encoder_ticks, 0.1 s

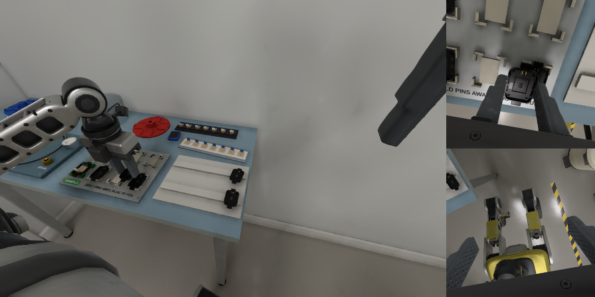R joints 139 34 -88 112 -41 100 -97, 267 -97 334, 0 0 -100, 0 -100 0, 110. L joints -23 67 31 128 78 -107 36, 282 396 53, 0 -1 -100, 17 -98 1, 34. Torso joints 328. Base. Head 25 42. Camera 116 35 408, 67 31 -67, 42 -91 0
3628,2439,1042,3319,1582,3190,942,110,1787,2815,2405,3510,2932,827,2460,34,328,0,0,2048,2333,2527

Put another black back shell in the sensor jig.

3628,2439,1042,3319,1582,3190,942,110,1658,2795,2523,3465,2913,852,2374,30,328,0,0,2048,2333,2527
